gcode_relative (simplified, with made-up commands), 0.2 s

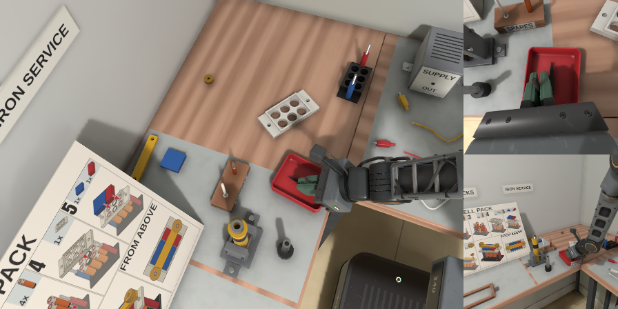R 479 -152 44, 73 3 -68, 3 -100 0, 4. Camera 480 141 828, 21 -36 -91, -94 -34 -8

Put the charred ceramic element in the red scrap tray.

G91 G1 X0.0 Y0.0 Z0.0 A0.0 B0.0 C0.0 S20.1
